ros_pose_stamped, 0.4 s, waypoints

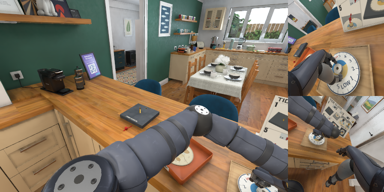R 368 -50 243, 0 0 -100, 100 0 0, 96, tips 15 -12 123, 21 106 124, 4 106 125, -13 107 122, -28 104 102. L 597 104 38, 0 1 -100, -48 -88 0, 26, tips 15 -18 124, 15 -74 125, 6 -44 74, -10 -40 66, -21 -39 59. Camera 95 80 547, 44 78 -45, 87 -49 0
right_pose: {position: {x: 0.3684, y: -0.0498, z: 0.2434}, orientation: {x: -0.707, y: -0.707, z: 0.000, w: 0.000}}
right_gripper: {position: 0.0960}
right_thumb: {thumb_x: 0.0150, thumb_y: -0.0120, thumb_z: 0.1231}
right_index: {index_x: 0.0211, index_y: 0.1057, index_z: 0.1242}
right_middle: {middle_x: 0.0040, middle_y: 0.1063, middle_z: 0.1253}
right_ring: {ring_x: -0.0125, ring_y: 0.1067, ring_z: 0.1216}
right_little: {little_x: -0.0281, little_y: 0.1044, little_z: 0.1022}
left_pose: {position: {x: 0.5974, y: 0.1035, z: 0.0377}, orientation: {x: -0.969, y: 0.249, z: 0.001, w: 0.003}}
left_gripper: {position: 0.0259}
left_thumb: {thumb_x: 0.0151, thumb_y: -0.0178, thumb_z: 0.1242}
left_index: {index_x: 0.0151, index_y: -0.0736, index_z: 0.1254}
left_middle: {middle_x: 0.0060, middle_y: -0.0437, middle_z: 0.0738}
left_ring: {ring_x: -0.0097, ring_y: -0.0400, ring_z: 0.0661}
left_little: {little_x: -0.0214, little_y: -0.0394, little_z: 0.0592}

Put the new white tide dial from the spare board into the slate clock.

right_pose: {position: {x: 0.3682, y: -0.0497, z: 0.2434}, orientation: {x: -0.707, y: -0.707, z: 0.000, w: 0.000}}
left_pose: {position: {x: 0.5975, y: 0.1042, z: 0.0375}, orientation: {x: -0.969, y: 0.249, z: 0.001, w: 0.002}}
left_gripper: {position: 0.0170}
left_thumb: {thumb_x: 0.0151, thumb_y: -0.0231, thumb_z: 0.1242}
left_index: {index_x: 0.0152, index_y: -0.0658, index_z: 0.1255}
left_middle: {middle_x: 0.0057, middle_y: -0.0439, middle_z: 0.0732}
left_ring: {ring_x: -0.0098, ring_y: -0.0399, ring_z: 0.0661}
left_little: {little_x: -0.0214, little_y: -0.0397, little_z: 0.0592}
